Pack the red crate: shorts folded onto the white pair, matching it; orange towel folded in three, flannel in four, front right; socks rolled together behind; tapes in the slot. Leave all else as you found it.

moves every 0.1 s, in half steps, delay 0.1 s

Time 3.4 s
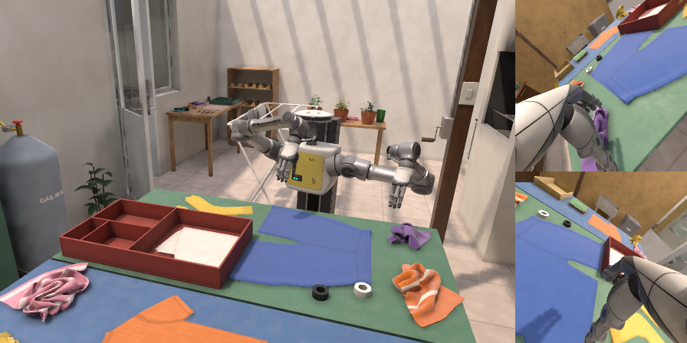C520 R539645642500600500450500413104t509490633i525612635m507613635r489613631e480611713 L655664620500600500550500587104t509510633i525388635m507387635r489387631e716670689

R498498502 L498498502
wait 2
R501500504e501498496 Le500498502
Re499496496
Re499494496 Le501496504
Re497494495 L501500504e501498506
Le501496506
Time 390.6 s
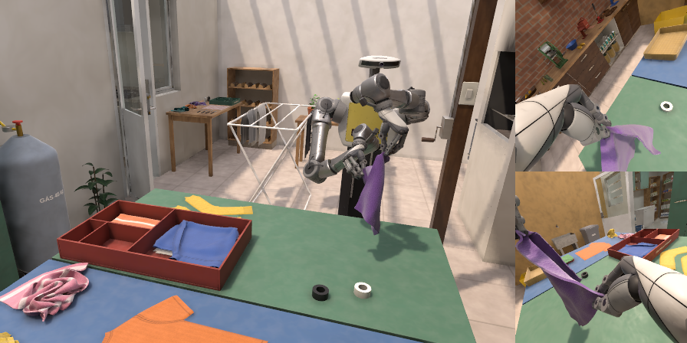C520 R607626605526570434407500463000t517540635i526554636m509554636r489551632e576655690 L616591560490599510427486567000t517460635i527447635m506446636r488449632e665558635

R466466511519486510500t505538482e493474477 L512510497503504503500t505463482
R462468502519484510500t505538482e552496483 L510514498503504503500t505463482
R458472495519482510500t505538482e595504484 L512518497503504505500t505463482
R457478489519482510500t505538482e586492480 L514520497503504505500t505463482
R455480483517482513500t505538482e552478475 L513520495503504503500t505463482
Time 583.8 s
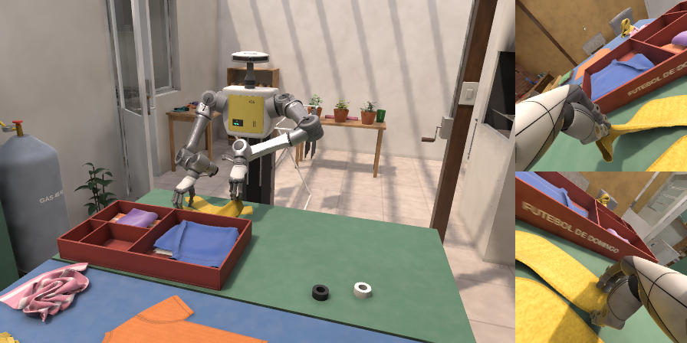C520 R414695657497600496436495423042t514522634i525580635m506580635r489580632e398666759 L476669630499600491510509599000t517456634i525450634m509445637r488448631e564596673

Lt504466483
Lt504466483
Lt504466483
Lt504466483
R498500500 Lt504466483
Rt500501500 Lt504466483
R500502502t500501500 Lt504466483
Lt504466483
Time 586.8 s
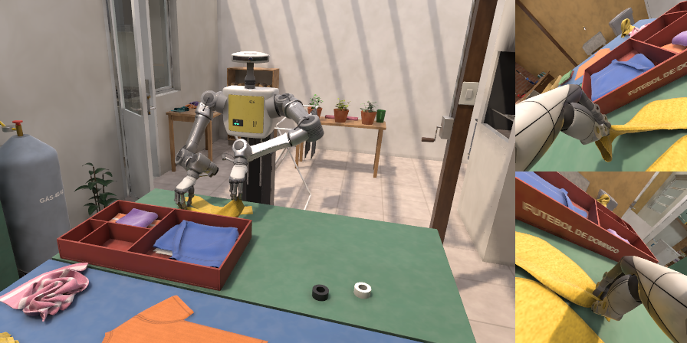C520 R414694657497600496436495423004t516538635i525558636m506558636r489553632e398666759 L476668630499600491510509599000t517456634i525450634m509445637r488448631e564596672

Rt501508499m500494499 Lt504466483
Rt502509499m500494499 Lt504466483
Rt502516495i497492497m500496498 Lt504466483
Rt504529488i495484493m499491495 Lt504466483
Rt505541480i493478489m499487493 Lt504466483
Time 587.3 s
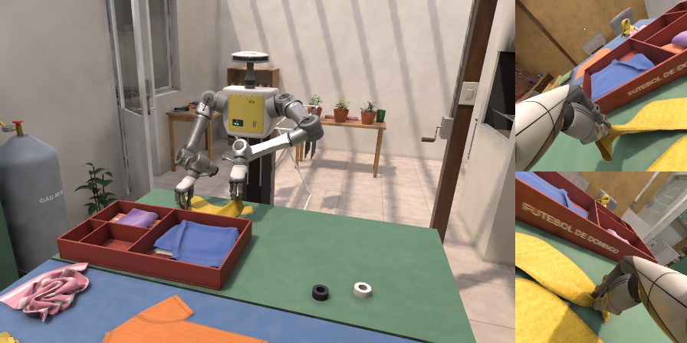C520 R414694657497600496436495423000t517540636i526554636m507555636r489551631e398666759 L476668630499600491510509599000t517456634i525450634m509445637r488448631e564596672

Rt505540481i493479490 Lt504466483
Rt505539481 Lt504466483
Rt505539481m496488494 Lt504466483
Rt505539481 Lt504466483
Rt505539481 Lt504466483
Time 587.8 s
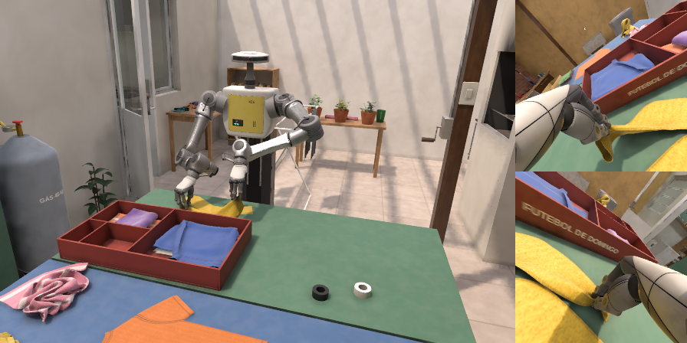C520 R414694657497600496436495423000t517540636i526553635m507555636r489551631e398666759 L476668630499600491510509599000t517456634i525450634m509445637r488448631e564596672

Rt505539481 Lt504466483
Rt505539481 Lt504466483
R498498502t505539481 Lt504466483
R498494502t505539481 Lt504466483
R498490502t505539481 Lt504466483
R497482505t505539481 Lt504466483
R497472505t505539481 Lt504466483
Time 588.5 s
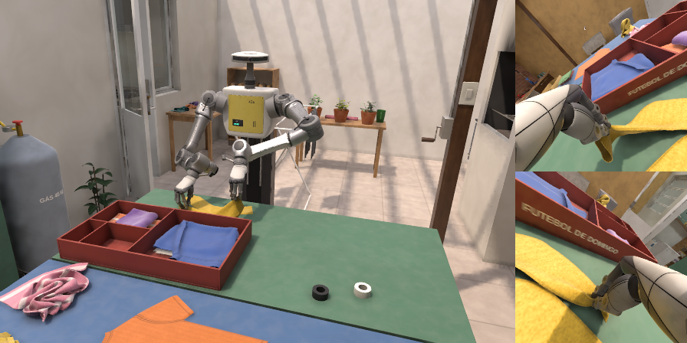C520 R413693657497600496436495423000t517540636i526553635m506554636r489551631e397665758 L476669630499600491510509599000t517456634i525450634m509445637r488448631e564596672

R495466505500498500500t505539481 Lt504466483
R495462505t505539481 Lt504466483
R493460506500496500500t505539481 Lt504466483
R493460504t505539481 Lt504466483
R493460504500498500500t505539481 Lt504466483
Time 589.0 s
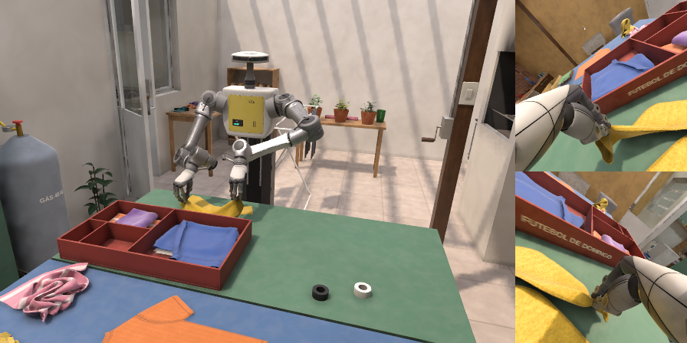C520 R412684658497600496438495422000t517540636i526553635m506554636r489551631e395664757 L476669630499600491510509599000t517456634i525450634m509445637r488448631e564596672

R493460506500498502500t505539481 Lt504466483
R493460506500496502500t505539481e485484487 Lt504466483
R491462504500496500500t505539481e483484487 Lt504466483
R491466504t505539481 Lt504466483
R493470504500498500500t505539481 Lt504466483
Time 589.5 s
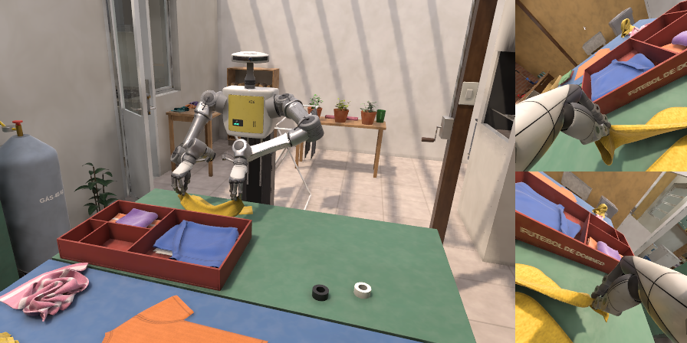C520 R410674659497600495440494420000t517540636i526553635m506554636r489551631e392661755 L476669630499600491510509599000t517456634i525450634m509445637r488448631e564596673

R497476503t505539481 Lt504466483
R497482503t505539481 Lt504466483
Rt505539481 Lt504466483
Rt505539481 Lt504466483
Rt505539481 Lt504466483
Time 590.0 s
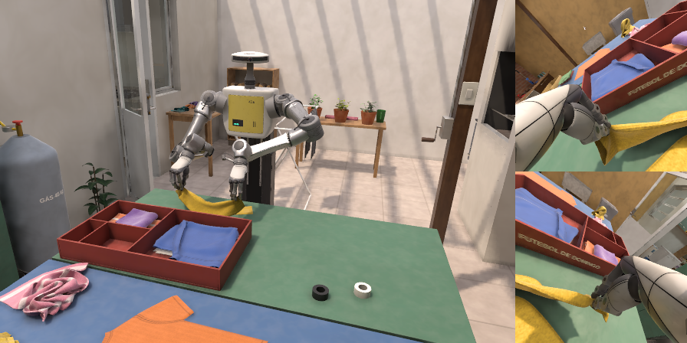C520 R409670659497600496441494420000t517540636i526553635m506554636r489551631e391659754 L476669630499600491510509599000t517456634i525450634m509445637r488448631e564596672

Rt505539481 Lt504466483
Rt505539481 Lt504466483
Rt505539481 Lt504466483
R501496504t505539481 Lt504466483
R501488504t505539481 L500490502t504466483
R500478502500502500500t505539481 L500480502502498500500t504466483
R500468502500504500500t505539481 L503470503504496499500t504466483
R499464504500506500500t505539481 L503468505504496499500t504466483
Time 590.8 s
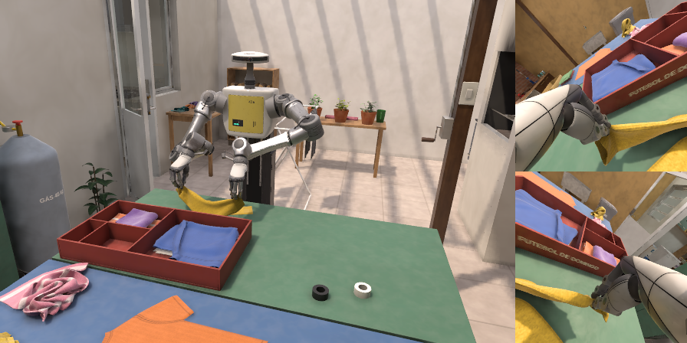C520 R409666659497600496440494420000t517540636i526553635m506554636r489551631e392658752 L476665630500600493509507599000t517456634i525450634m509445637r488448631e564594672

R501466506500506500500t505539481 L506470507504496499500t504466483
R502472510500506500500t505539481 L506474509t504466483
R503486514500506500500t505539481 L507486515500498500500t504466483
R504500520500506500500t505539481 L507500521498498500500t504466483
R507512525498504502500t505539481 L508514527498496500500t504466483e502510502
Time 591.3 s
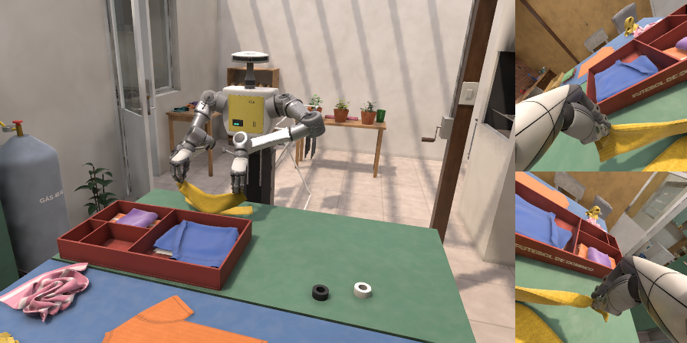C520 R410661662497600496435494424000t517540636i526553635m506554636r489551631e393658750 L477661633499600494506506600000t517456634i525450634m509445637r488448631e566592673

R508520529497504503500t505539481 L511520530496498499500t504466483e502510502
R508524529497504503500t505539481 L510522528496498499500t504466483
R508524529498504502500t505539481e499516523 L510524528498498500500t504466483
R510524527498504502500t505539481e499514523 L510526527498498500500t504466483
R508526527498504502500t505539481 L510526527496498499500t504466483
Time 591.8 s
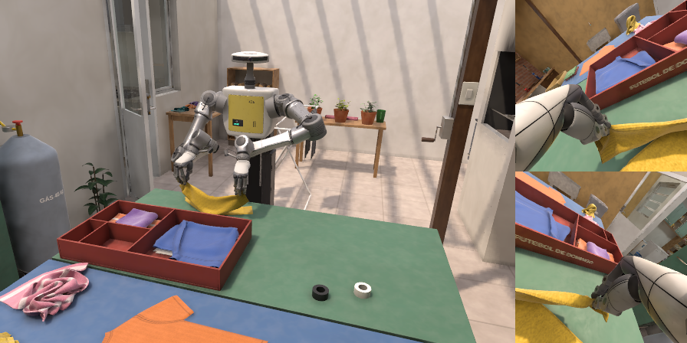C520 R412667669494600493433491427000t517540636i526553635m506554636r489551631e393663757 L480667640500600491504509600000t517456634i525450634m509445637r488448631e568596673

R508524527498504502500t505539481 L508526527496498499500t504466483
R508524527497504503500t505539481 L508524527496498501500t504466483
R510524527t505539481 L508524527496498501500t504466483
R510526527498502502500t505539481 L508524527496498499500t504466483
R508524527497504505500t505539481 L508526527496498499500t504466483
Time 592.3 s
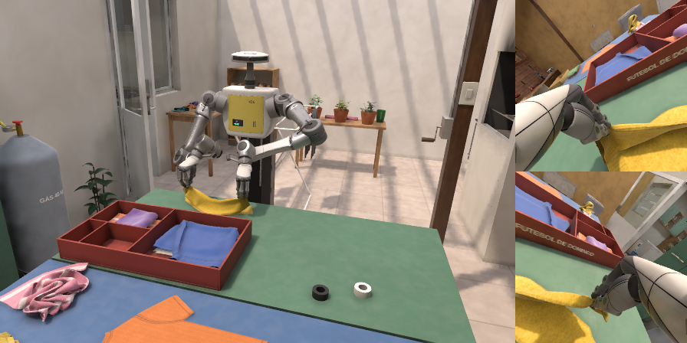C520 R414674675491599491431487429000t517541636i526553635m506554636r489551631e395668765 L483674646500599487502513599000t517456634i525450634m509445637r488448631e569603675

R508526527497504503500t505539481 L510524527496498501500t504466483
R508524527497504503500t505539481 L510524527494498501500t504466483
R508524527497504505500t505539481 L510524527494498499500t504466483e499522504
R508524527497504505500t505539481 L510526527494498499500t504466483e495520503
R508524527497504503500t505539481 L508526529494498499500t504466483
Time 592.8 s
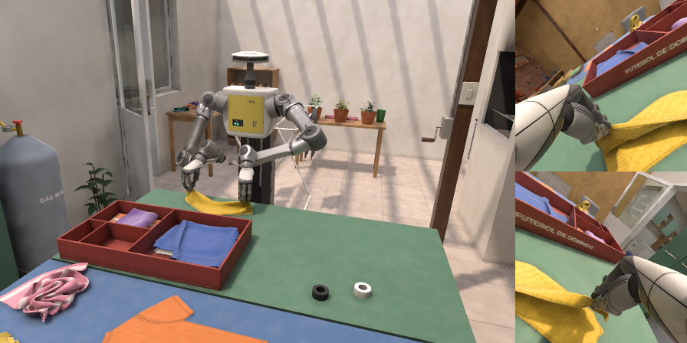C520 R416681682487598488429482432000t517541636i526553635m506554636r489551631e396672772 L485681653500598482500518598000t517456634i525450634m509445637r488448631e569609676

R510524527495504503500t505539481e499508525 L508524529494498499500t504466483
R510524528495506505500t505539481 L510522527494496499500t504466483
R508524529495506505500t505539481 L510522527494496499500t504466483
R510524527495504505500t505539481 L510524528494498499500t504466483
R507520525497504505500t505539481 L510520527494498499500t504466483
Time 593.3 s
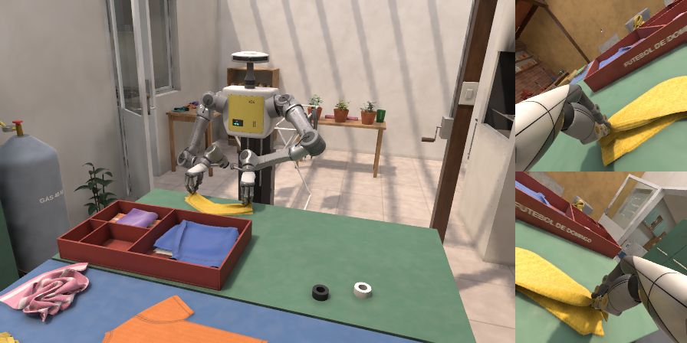C520 R418688689482597484427476436000t517541636i526553635m506554636r489551631e397674780 L488688659501597476498524597000t517456634i525450634m509445637r488448631e568617679

R507516523497504505500t505539481 L507516521494498499500t504466483
R506512517497504503500t505539481 L506512517496498501500t504466483
R504510511t505539481 L503508514498498500500t504466483
R502504508500502502500t505539481 Lt504466483
Rt505539481 Lt504466483
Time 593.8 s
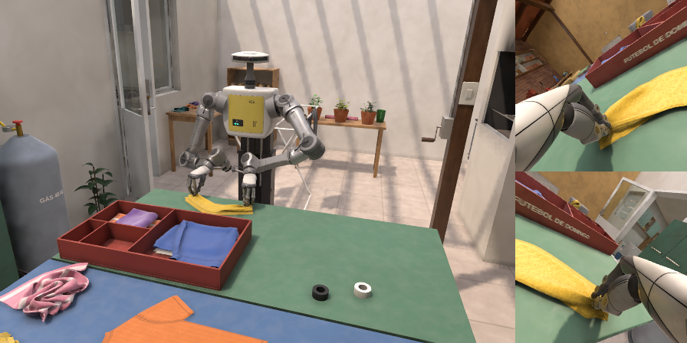C520 R420691693479596483426473439000t517541636i526553635m506554636r489551631e399676784 L489691663501596473496527596000t517456634i525450634m509445637r488448631e568621680

R498498502500500500500t505539481 Lt504466483
Rt505539481 L500498502498500500500t504466483
Rt505539481 Lt504466483
Rt505539481 Lt504466483
Rt505539481 Lt504466483
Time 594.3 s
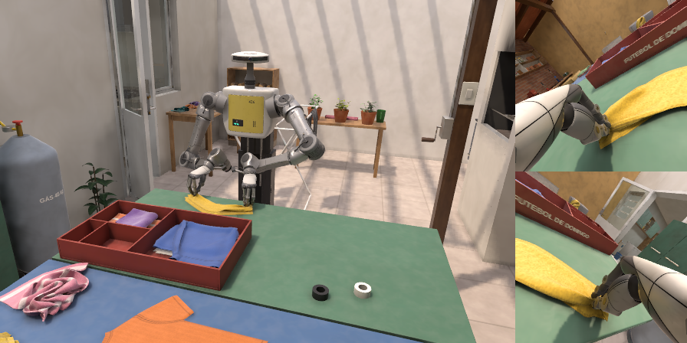C520 R419691693479596483426473439000t517541636i526553635m506554636r489551631e398676784 L489691663501596472496528596000t517456634i525450634m509445637r488448631e568622680

R500498500t505539481 Lt504466483
Rt505539481 Lt504466483
R500498500t505539481 Lt504466483
Rt505539481 Lt504466483
Rt505539481 Lt504466483
Rt505539481 Lt504466483
Rt505539481 Lt504466483
Rt505539482 Lt504467484
R498500500t504530487i495487494m500492495r500502500 Lt503474488i496510495m497510494r500498500
Rt501513495i498499499m500500498r500506500 Lt501490496i499499500m498502497r500494500
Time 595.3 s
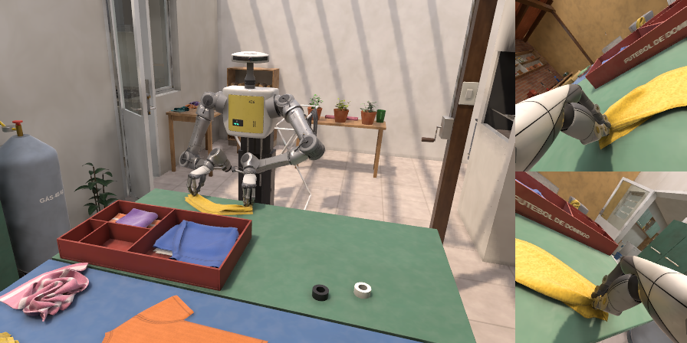C520 R419691692479596483426473439000t517541635i525554636m506554636r489552631e399676783 L489691663501596472496528596000t517456634i524449635m509445637r488448631e568622680

Rt500501499i500506500m500505499r500508500 L500500502t500502500i500492501m498496498r500492500
Rt500499499i502507500m500505499r500507500 Lt499504500i502491501m498496498r500493500
Ri501504499m500505500 Li501490501m498496499
Li500497500m499498500
Ri500499500m500501500r500501500
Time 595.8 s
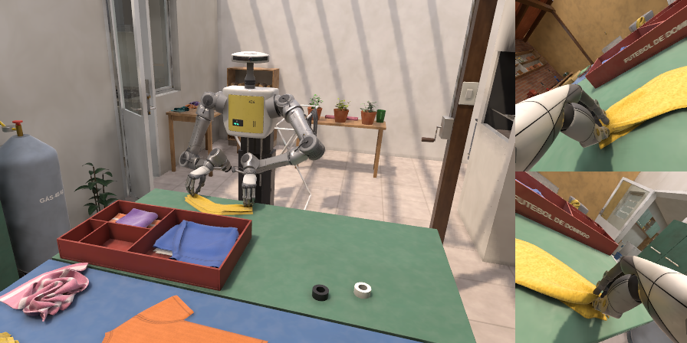C520 R419691692479596483426473439005t517541634i525561635m506562635r489561631e398676783 L489691663501596472496528596005t517460634i525438636m506439635r488439631e568622680

Rt500498500i500501500m500501500r500503500 Lt500502500i500500499m500498500r500498500
Rt499497500i500502500m500502500r500504500 Lt500503500i500498499m500497500r500497500
R500500502t500498500i500502500m500501500r500502500 Lt500502500i500498500m500498500
R500500502498500500500t499496500i500504500m500504500r500504500 Lt499504500i500496500m500496500r500496500
R500500502t500498500i500502500m500502500r500501500 L501500504t500502500i500498500m500498500
Rt499495500i500504500m500504500r500504500 Lt499505500i500495500m500495500r500495500
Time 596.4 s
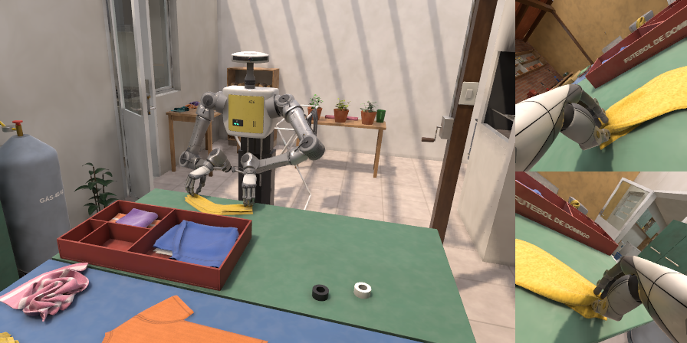C520 R419691692479596482426472439013t516536634i525565635m506565635r489566631e398676784 L489691663501596472496528596013t516464634i525435635m506435635r488434631e568622680

R500500502t500498500i500501500m500501500r500501500 Lt500502500i500498500m500498500r500498500
Rt499496500i500504500m500504500r500505500 Lt499504500i500495500m500496500r501496500
Rt499494500i500507500m500507500r500507500 Lt499506500i500494500m500494500r501494500
Rt499494500
Lr500497500
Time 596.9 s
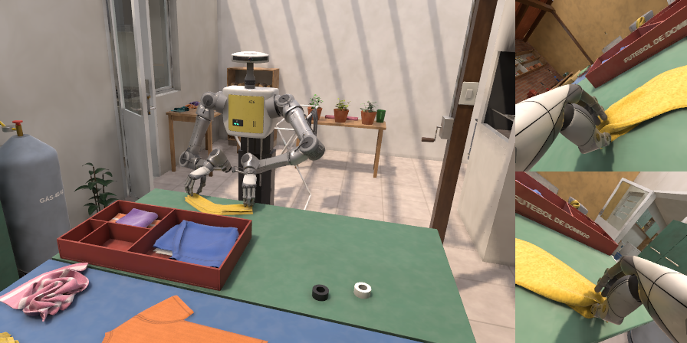C520 R419692692479596482426472439027t515529634i525572635m506573635r489573631e399676784 L489691663501596472496528596028t515471634i525427635m506427635r489427631e568622680

hold
L500500502
Le497494497
hold
hold
hold
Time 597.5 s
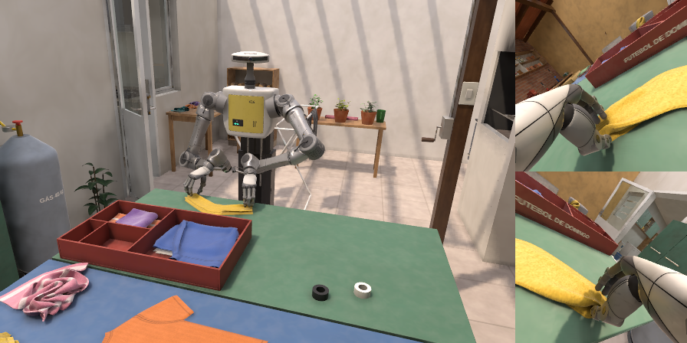C520 R419692692479596482426472439030t515528634i525573635m506574635r489574631e399676784 L489692663501596472496528596030t515472634i525426635m506426635r489426631e568621680

hold
hold
R499500504
hold
hold
R500498502
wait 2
R500494502500502500500 L501494504502500500500
R501492504 L499492504
R503490503502500498500 L499488506502500500500
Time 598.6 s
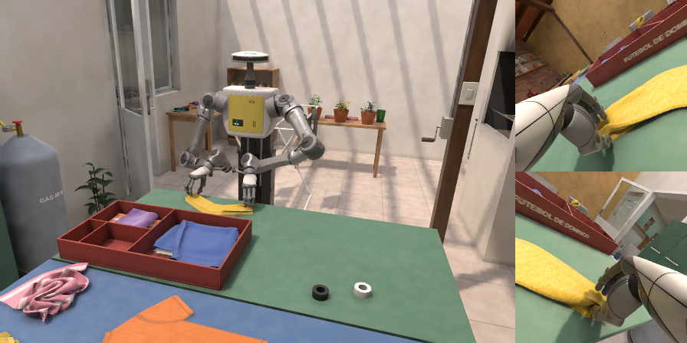C520 R419691692479596482425472439030t515528634i525573635m506574635r489574631e399676784 L489691663501596473496527596030t515472634i525426635m506426635r489426631e568621680

R503486503503500497500t500499500i500501500m500501500r500501500e514504497 L500486508504500499500t500501500i500499500m500499500r500499500
R503482503503500495500e522506497 L500482508506500501500
R503482505503500495500e524508497 L500480508506502501500
R503482503503500497500e524508497 L500482508
R503486503503500497500e524506497 L499484506504500499500
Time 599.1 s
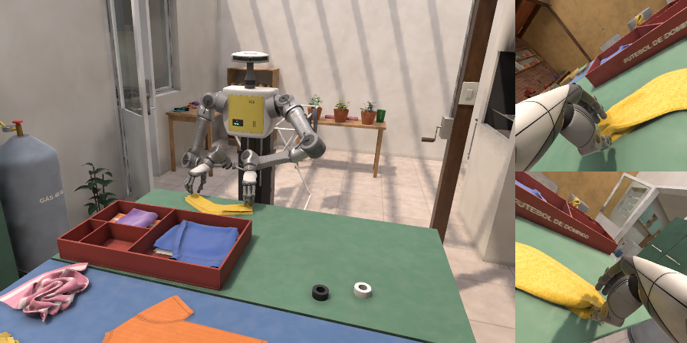C520 R420687693482597485425477439031t515527634i525574635m506575635r489575631e404678784 L489687665501597477497523597031t515473634i525426635m506425635r489425631e569618679

R503490503e522506499 L499488506
R501492504502502498500e520506500 L499492506502500500500
Re514502499 L499494504
R498496502500500500500
hold
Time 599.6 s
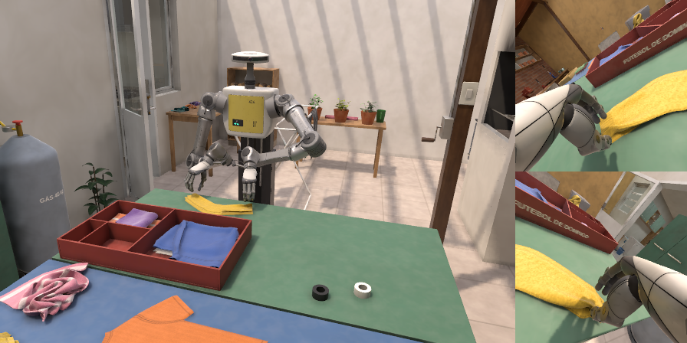C520 R421685693484598487424480439031t515527634i525574635m506575635r489575631e408679784 L489685666501598479497521598031t515473634i525426635m506425635r489425631e569617679

hold
hold
hold
R498496500500496500500 L500496502502500502500
R496494501502490498500t500499500i500501500 L502492500504502501500
R496490501503482497500 L504488499508504500500
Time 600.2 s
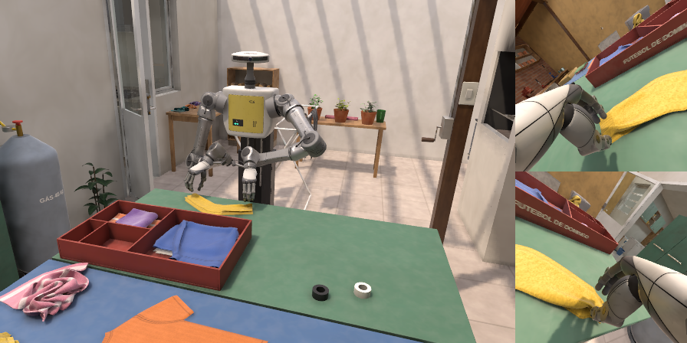C520 R420685693484598487425480437031t515527634i525574635m506575635r489575631e406679784 L489685666500598480497520598031t515473634i525426635m506425635r489425631e570616679

R494488501503476497500m500501500r500501500 L504484499510506500500
R490486502503472495500 L505480497510510500500
R490484502505468495500t500499500 L507478496512512499500
R490482502505466495500 L509478496512514499500
R490484502505466495500i500501500m500501500r500501500 L509478496512514499500
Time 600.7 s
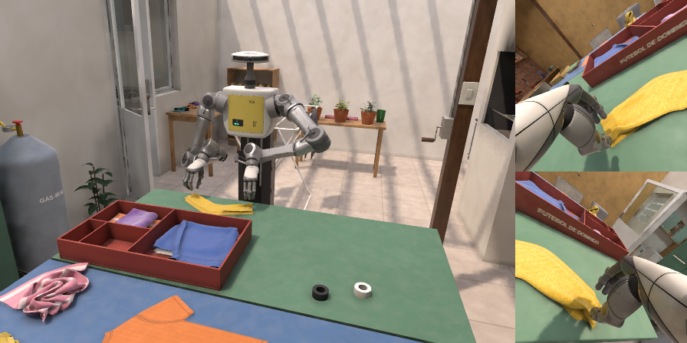C520 R419682693491599488443485419033t515526634i525575635m506575635r489576631e397676787 L491681666500600490505510599031t515473634i525426635m506425635r489425631e577608679

R490486502505466497500e446480507 L509478494510516500500e527456500
R490486502503466497500t500499500e444476506 L509476494508518500500
R490486502503466497500 L509478494508518500500
R491488504503466497500 L511478496506518499500
R491492504502464500500 L511478496504520499500
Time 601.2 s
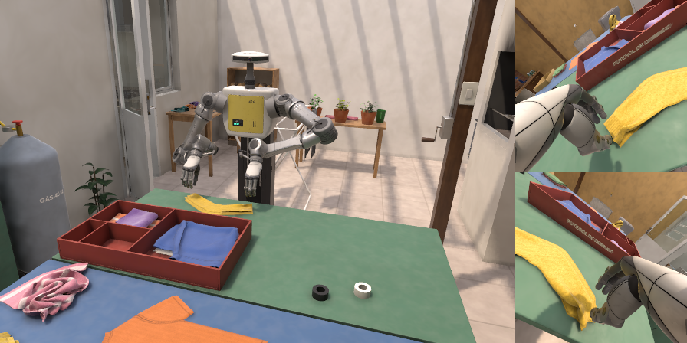C520 R416679693497600491471490405035t514525634i525576635m506576635r489577631e383670789 L493676664499600499521501598031t515473634i525426635m506425635r489425631e584598680

R491494504500464500500i500501500m500501500r500501500 L511478494502522500500
R491494506500466498500 L510480492502522500500
R491496506500466498500t500499500 L512480491500524500500
R491496506500466498500 L512480489500526502500
R491496506500466500500 L514478487500528502500
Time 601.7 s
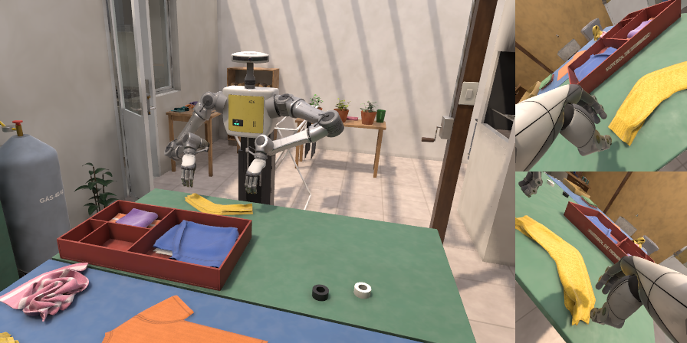C520 R414678694500600491503491400036t514525634i525577635m506577635r489578631e370662794 L496670661500600500541500591031t515473634i525426635m506425635r489425631e592590683

R491496506500466500500 L513478485500530500500e525462513
R489496504500466498500t500499500i500501500m500501500r500501500 L515480483500532500500e523458513
R489496506500466498500 L514482481500534500500
R491498506500466498500 L514480481500534502500
R491500506500466500500 L516480478500536502500
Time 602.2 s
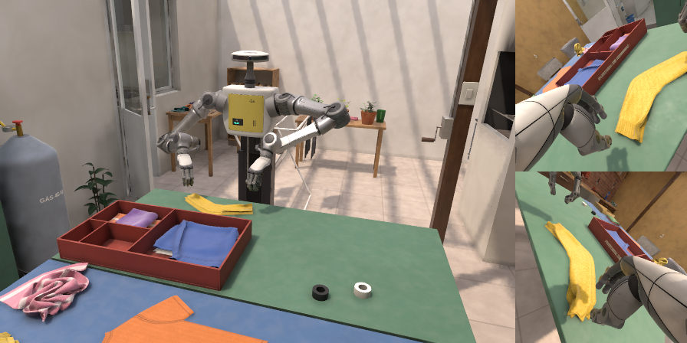C520 R412677695502600492535491407038t514524634i525578635m506578635r489579631e359650797 L500666657501600500567499575031t515473634i525426635m506425635r489425631e599580688

R489498506500466500500 L515480476500538500500
R491498506500468498500 L512482479500534500500
R493498506500474498500t500499500 L510484481500528502500
R495500505502480500500 L508488488500522500500
R495498505500486500500 L506490491500516500500
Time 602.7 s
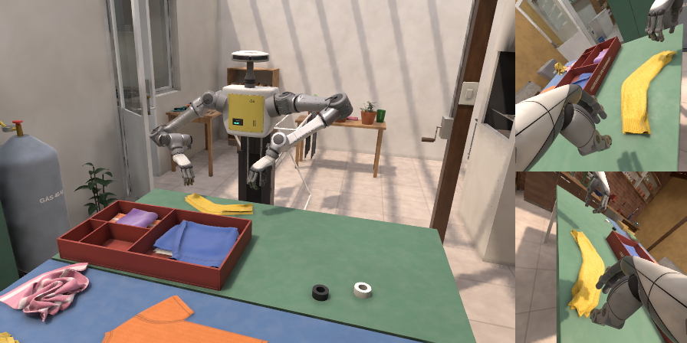C520 R410677696505600493559491420039t514523634i525578635m506578635r489579631e351640796 L503661651500600500586500551031t515473634i525426635m506425635r489425631e599569689

hold
L502496502500502500500
hold
hold
R502504500500498500500 L500500502
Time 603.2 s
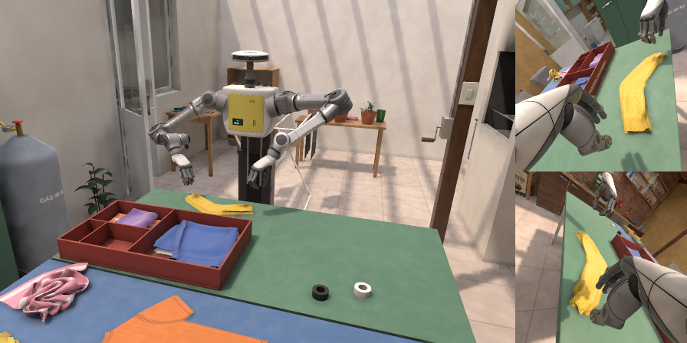C520 R410677697505600493563491423039t514523634i525578635m506578635r489579631e350638796 L504660650500600500589500546031t515473634i525426635m506425635r489425631e598567689

R504510499
R505516497500496500500
R507520496
R509524494500496500500t500501500 L500498502
R511528494500494500500
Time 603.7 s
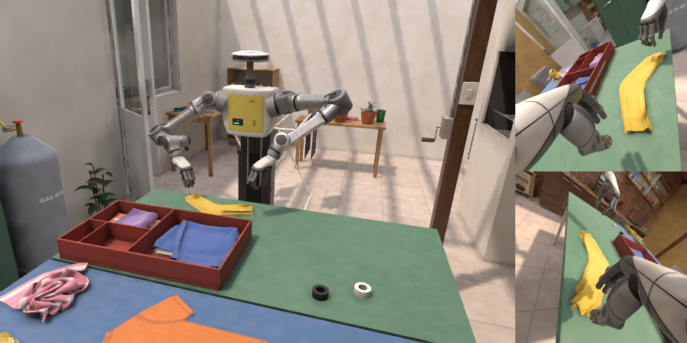C520 R411681696506600493565491424039t514523634i525578635m506578635r489579631e352640795 L504661650500600500589500546031t515473634i525426635m506425635r489425631e598567689

R511530494500494500500
R511530494500494500500
R509528494500496500500
R509522494500496500500
R507516496
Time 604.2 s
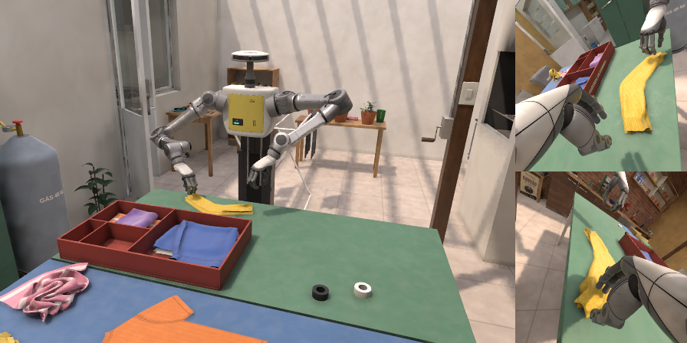C520 R414689693506600494569492428038t514524634i525578635m506578635r489579631e354644792 L504661650500600500589500546031t515473634i525426635m506425635r489425631e598567689

R504510499500498500500
R502504502
hold
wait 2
R500500500
R500502500
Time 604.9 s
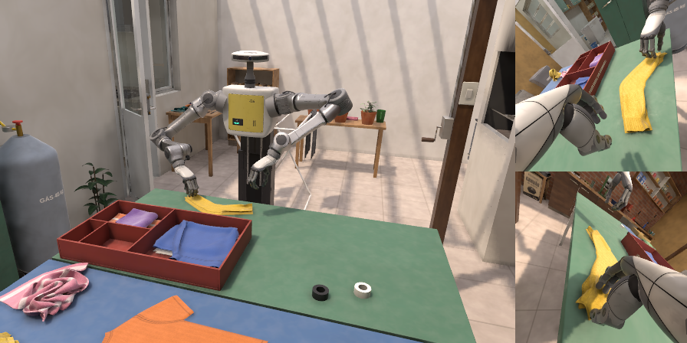C520 R414691693506600494570492429038t514524634i525578635m506578635r489579631e355644791 L504661650500600500589500546031t515473634i525426635m506425635r489425631e598567689

R500504502
R500504502
R500504502
R500504502
R500504502
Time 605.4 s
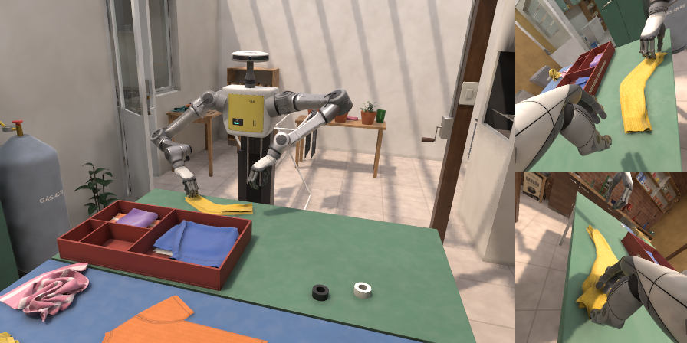C520 R414693693506600494570492429038t514524634i525578635m506578635r489579631e355645791 L504661650500600500589500546031t515473634i525426635m506425635r489425631e598567689

R500504502
R498504502498500500500
R498504502
R500504502
R500504502
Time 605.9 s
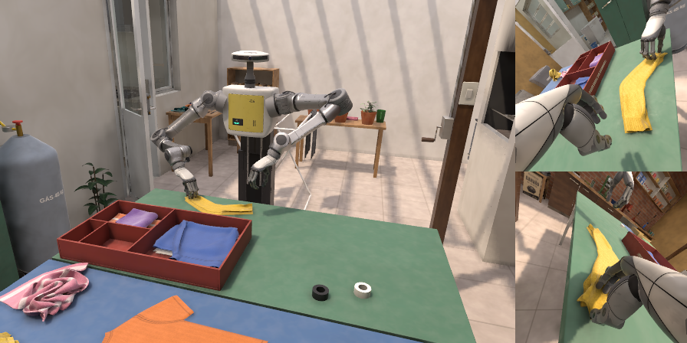C520 R414694693506600494570491429038t514524634i525578635m506578635r489579631e356645792 L504661650500600500589500546031t515473634i525426635m506425635r489425631e598567689

R500506502
R500508502
R500498502
hold
hold
